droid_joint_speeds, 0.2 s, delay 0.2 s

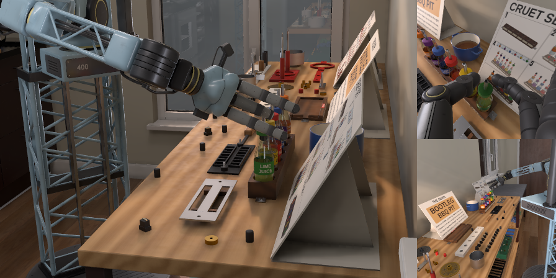R joints 46 80 72 77 -11 53 2, 880 80 198, 11 87 -47, 99 -12 1, 19, tips 0 -23 175, 30 120 161, 0 19 177, -30 118 163. Torso joints 602. Base. Camera 1930 -724 546, -81 51 -30, 54 84 -3

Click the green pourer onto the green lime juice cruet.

[-0.27, -0.47, -0.26, 0.04, -0.51, 0.07, 0.58, 0.87, 0.000, -0.008, 0.005, 0.000, 0.010, -0.012, 0.000, 0.029, 0.014, 0.000, 0.007, -0.007, 0.001, 0.000, 0.000, 0.00]
